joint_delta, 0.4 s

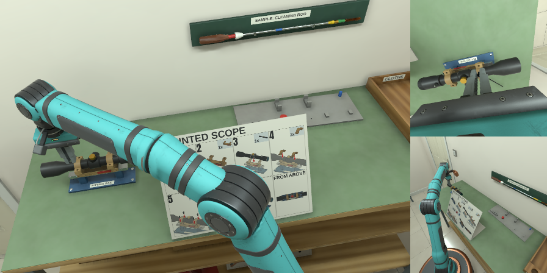R joints -51 21 67 0 92 51, 572 628 1012, 0 0 -100, 0 100 0, 7. Base. Camera -147 281 1757, 70 -6 -72, -15 -99 -7

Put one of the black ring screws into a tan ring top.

R500498511500490500493 B500500500
